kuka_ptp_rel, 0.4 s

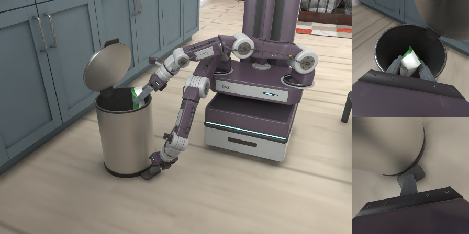R joints 0 100 36 -40 59 -26, 504 -332 31, -12 -55 -83, -80 55 -25, 0. L joints -57 68 38 10 28 161, 429 -429 347, 32 -66 -68, -92 -38 -7, 52. Torso joints 19. Camera 1506 263 974, -78 -37 -50, -42 91 -2

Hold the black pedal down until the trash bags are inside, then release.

L: PTP_REL {A1 -0.06, A2 0.38, A3 -0.73, A4 -0.26, A5 0.46, A6 0.39}
L: GRIP(72.3)
